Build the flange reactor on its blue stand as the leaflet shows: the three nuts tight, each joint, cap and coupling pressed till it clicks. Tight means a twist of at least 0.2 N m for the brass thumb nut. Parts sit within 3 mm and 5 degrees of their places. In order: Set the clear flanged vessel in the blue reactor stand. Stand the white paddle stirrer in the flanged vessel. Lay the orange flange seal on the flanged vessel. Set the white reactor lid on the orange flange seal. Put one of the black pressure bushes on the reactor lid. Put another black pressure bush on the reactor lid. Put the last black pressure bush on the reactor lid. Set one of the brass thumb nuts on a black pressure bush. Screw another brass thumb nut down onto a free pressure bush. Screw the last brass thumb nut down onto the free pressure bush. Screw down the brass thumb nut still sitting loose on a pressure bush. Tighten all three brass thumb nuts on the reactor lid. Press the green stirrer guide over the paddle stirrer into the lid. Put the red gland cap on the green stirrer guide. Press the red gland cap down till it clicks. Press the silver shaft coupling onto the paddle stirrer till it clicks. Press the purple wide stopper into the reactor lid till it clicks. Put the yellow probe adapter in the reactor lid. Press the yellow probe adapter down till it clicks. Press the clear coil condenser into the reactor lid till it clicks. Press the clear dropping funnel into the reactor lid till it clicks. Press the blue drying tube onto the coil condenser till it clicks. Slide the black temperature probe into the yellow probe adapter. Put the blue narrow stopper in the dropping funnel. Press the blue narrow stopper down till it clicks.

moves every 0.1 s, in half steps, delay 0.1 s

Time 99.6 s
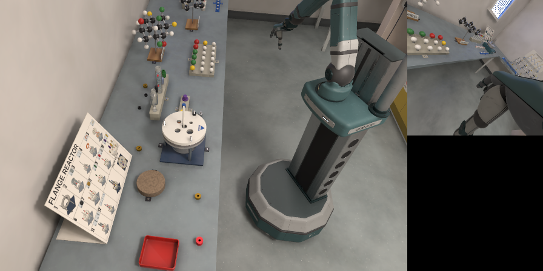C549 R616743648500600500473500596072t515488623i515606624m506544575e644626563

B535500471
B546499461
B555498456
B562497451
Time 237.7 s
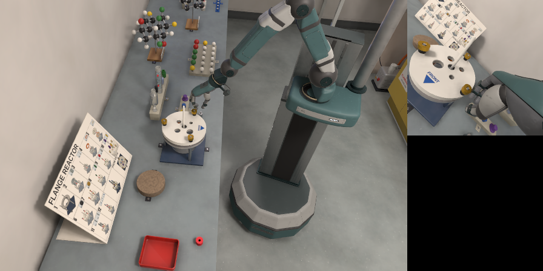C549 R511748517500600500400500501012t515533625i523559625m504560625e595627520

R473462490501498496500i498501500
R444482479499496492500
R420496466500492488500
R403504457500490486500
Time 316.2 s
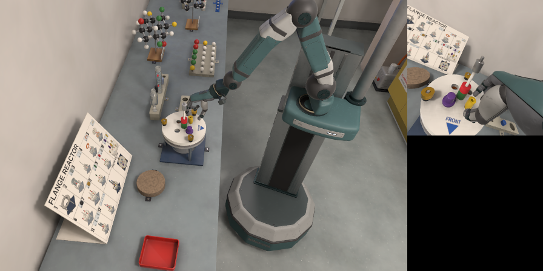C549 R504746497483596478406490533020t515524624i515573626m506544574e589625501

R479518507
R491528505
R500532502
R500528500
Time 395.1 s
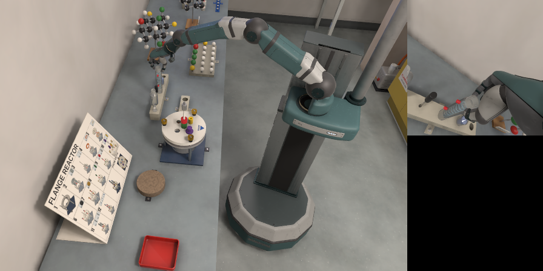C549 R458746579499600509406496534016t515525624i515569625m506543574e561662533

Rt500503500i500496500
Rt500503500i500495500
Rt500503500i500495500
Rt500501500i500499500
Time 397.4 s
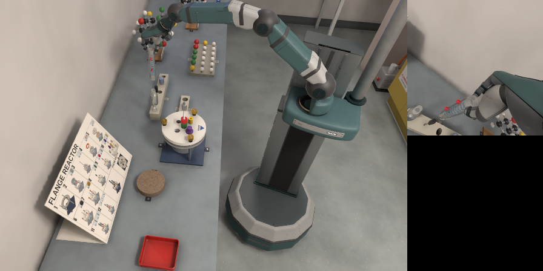C549 R453706557497599510402495521011t515528624i515564625m507544563e567646520

R501470397498486500500
R507482396498486500500
R516488393500484500500
R526494395500484500500
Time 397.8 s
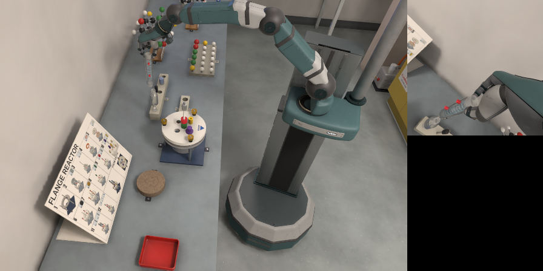C549 R454701536496600509401495511011t515528624i515564625m507544563e572639512

R534498396500484500500
R541500399500486500500
R549500400498486498500
R555502405498486498500
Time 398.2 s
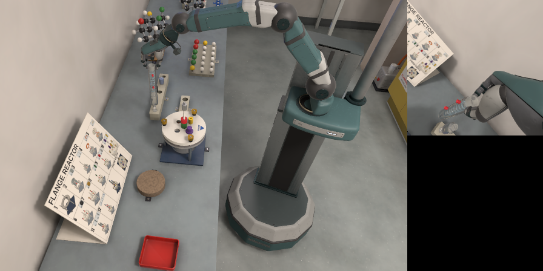C549 R461700515495599509400495500011t515528624i515564625m507544563e580631504

R560504412500486500500
R561508418500486500500
R560516426500488498500
R556524436500488498500
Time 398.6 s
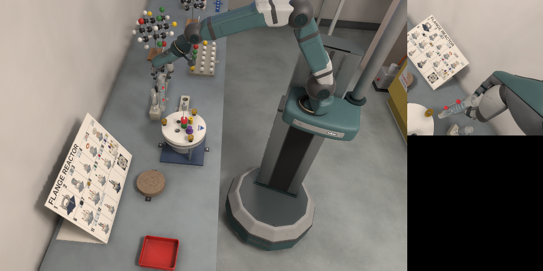C549 R474702498494599508401495490011t515528624i515564625m507544563e590625500

R550530447500490500500
R542534460500492500500
R533532470
R523528479498496498500
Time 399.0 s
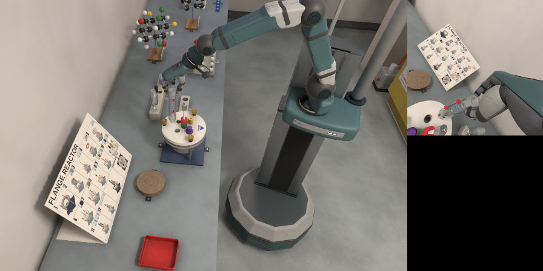C549 R484708489494599508402495483011t515528624i515564625m507544563e596622498

R514520486
R507512491
R505506497
R502502498
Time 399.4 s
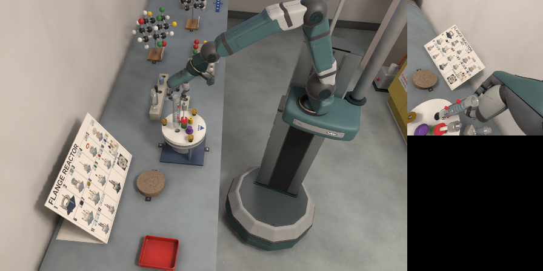C549 R486712486494600508402496482011t515528624i515564625m507544563e596622497

hold
hold
hold
R501508496
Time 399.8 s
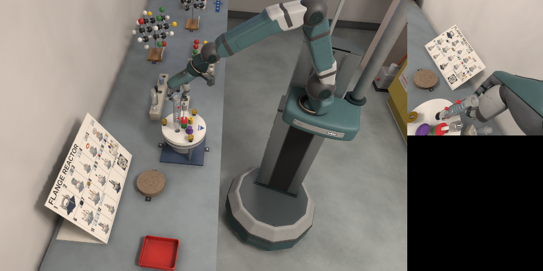C549 R486712486494600507402496482011t515528624i515564625m507544563e596622497

R503516492500498500500
R503518492
R501516494
R500516498
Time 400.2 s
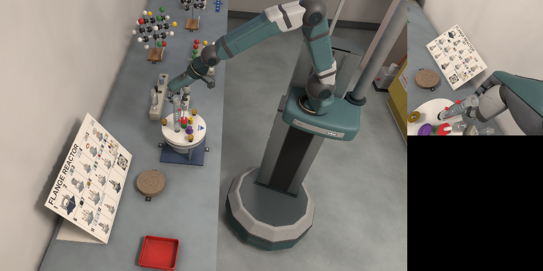C549 R487715485494600507402496481011t515528624i515564625m507544563e595623497

R500514500
R502510500
hold
hold
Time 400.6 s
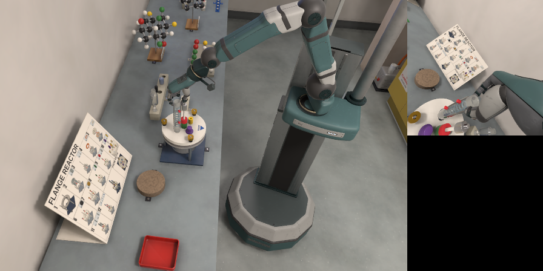C549 R487717485494600507402495481011t514529624i515564625m507544563e594623497

hold
R500498500
R500488500
R500478500
R500474500
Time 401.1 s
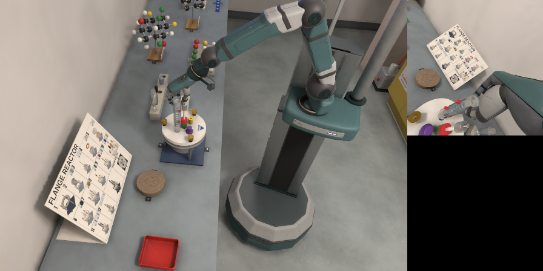C549 R487716485494600507402496481011t514529624i515564625m507544563e595622497

R500482500
R500492500
hold
hold
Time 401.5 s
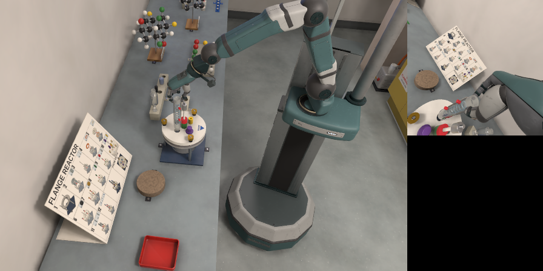C549 R487713485494600507402496481011t514529624i515564625m507544563e596622497

R499508504
R499516506
R497520506
R500516502
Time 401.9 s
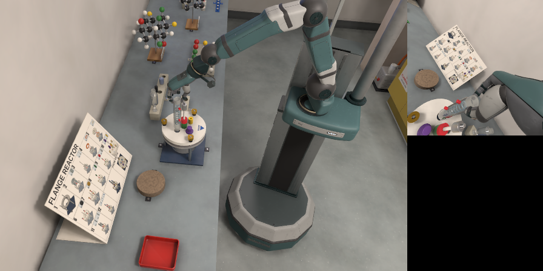C549 R487715485494600508402496481011t514529624i515564625m507544563e595622497

R500514500
R502514500
hold
R502508500500500500500
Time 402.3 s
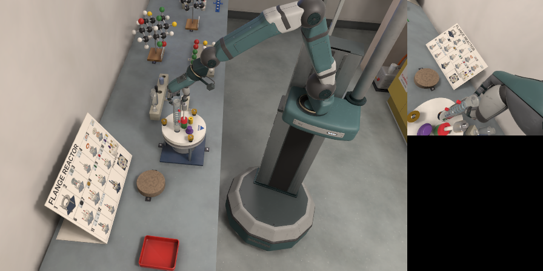C549 R486717485494600508402495481011t514529624i515564625m507544563e594623497

R500508500
hold
hold
R500498500
R500486500
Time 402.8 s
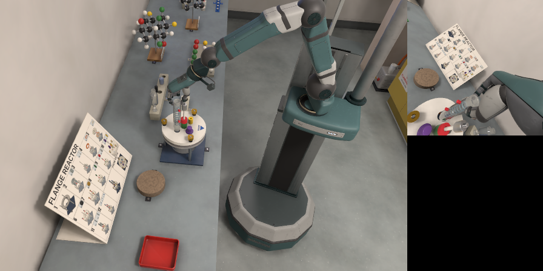C549 R487717485494600508402495481011t514529624i515564625m507544563e594623497

R500478500
R502474500
R502482500
hold
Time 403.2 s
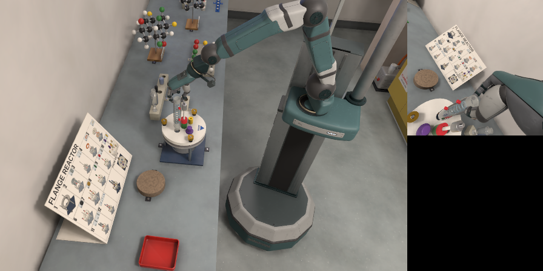C549 R487713486494600508402495481011t514529624i515564625m507544563e596622497

hold
hold
R501506496
R499516492
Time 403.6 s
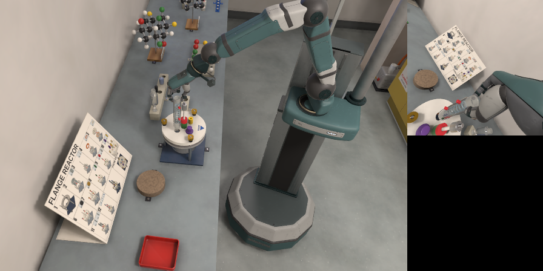C549 R487713485494600508402495481011t514529624i515564625m507544563e596622497

R499520492500498500500
R501518496
R502514498
R502514500
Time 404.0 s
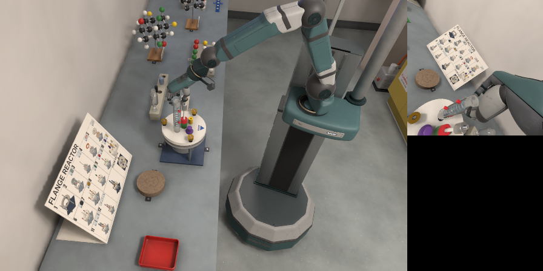C549 R487717484494600508402495480011t514529624i515564625m507544563e594623497

hold
hold
hold
R500498498
R500488498
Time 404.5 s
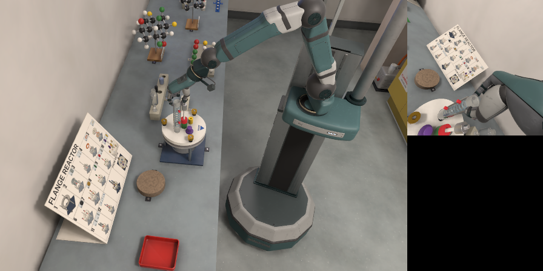C549 R487717484494600508402495480011t514529624i515564625m507544563e594623497

R500478500
R500474500
R502482500
R500492500
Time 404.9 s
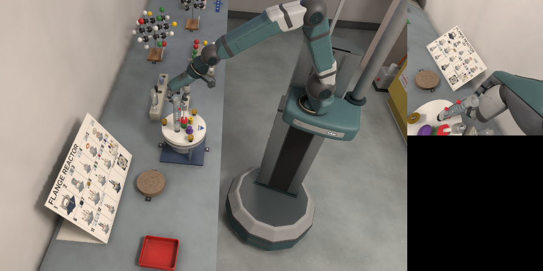C549 R487713484494600508402495480011t514529624i515564625m507544563e596622497

hold
hold
R497506506500502500500
R495514509
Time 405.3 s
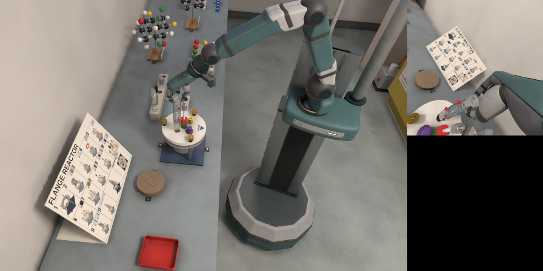C549 R486713485494600507402495481011t514529624i515564625m507544563e596622497

R495518509
R497518506
R500516502
R502514500
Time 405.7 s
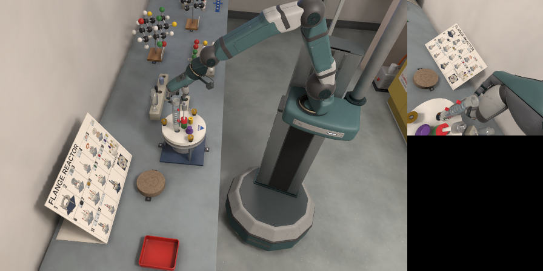C549 R486717486494600508402495481011t514529624i515564625m507544563e594623497

R500510500
hold
R500508500
Rt503511497i502490497m500501500
hold
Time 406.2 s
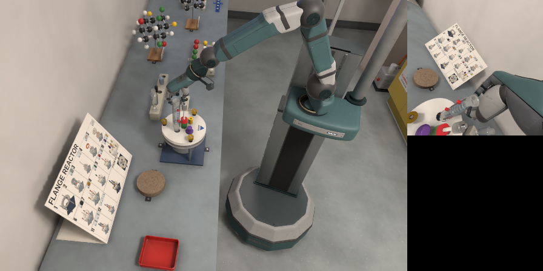C549 R486717486494599508402495481011t515529624i515564625m507545563e594623497

R500498500
R502486498
R502478498
R504474499
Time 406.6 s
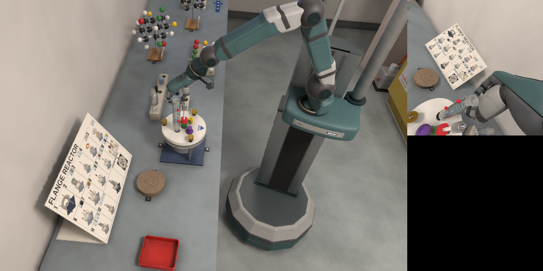C549 R486715486494600508402496481011t516529624i516565625m507545563e595623497

R502482498t500510497
hold
hold
hold
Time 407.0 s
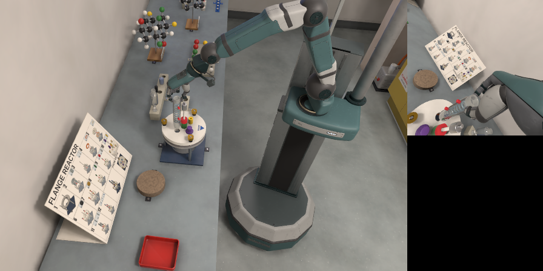C549 R486713485494600508402495481012t516529624i516565625m507545563e596622497

R502506498
R503514494
R501518494
R501518496
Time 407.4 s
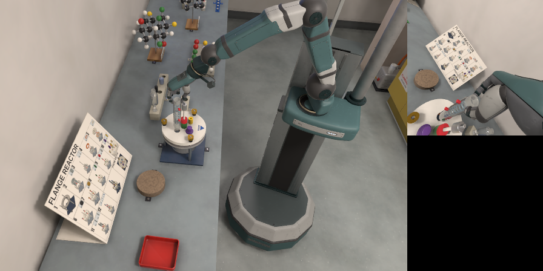C549 R486715485494600507402495481012t516529624i516565625m507545563e595622497

R502516498
R502514500
hold
hold
